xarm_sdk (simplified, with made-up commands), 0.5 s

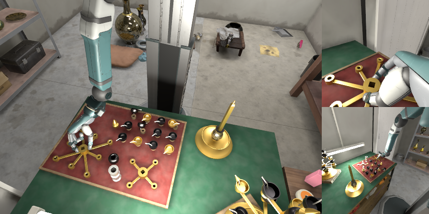R 622 -129 32, 51 35 -78, 56 -83 0, 18, tips 14 24 124, 14 70 126, 6 45 62. Base. Camera 844 251 700, -61 -19 -77, -33 94 3
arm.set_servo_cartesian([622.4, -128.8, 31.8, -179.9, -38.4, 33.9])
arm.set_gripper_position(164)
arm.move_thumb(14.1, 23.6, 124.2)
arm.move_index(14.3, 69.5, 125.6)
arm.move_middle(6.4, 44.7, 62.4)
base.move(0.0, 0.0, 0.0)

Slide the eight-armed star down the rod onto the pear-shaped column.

arm.set_servo_cartesian([622.1, -128.5, 33.3, -179.8, -38.5, 33.9])
arm.set_gripper_position(254)
arm.move_thumb(14.6, 16.4, 124.4)
arm.move_index(14.5, 76.4, 125.5)
arm.move_middle(6.3, 42.4, 69.9)
